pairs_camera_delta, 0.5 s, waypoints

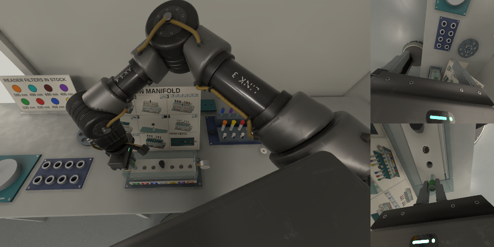R -202 148 537, 2 62 79, 3 78 -62, 15. L -525 59 267, 1 62 79, 3 -79 62, 110. Base. Head -21 52. Camera 627, 0 -62 -79

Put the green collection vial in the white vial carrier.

R: position x=-1 y=+18 z=+23 grip=-4 | L: position x=+0 y=+0 z=+1 | base forward=+0 left=+0 turn_left=+0.0 | head pan=+0.1 tilt=+0.0
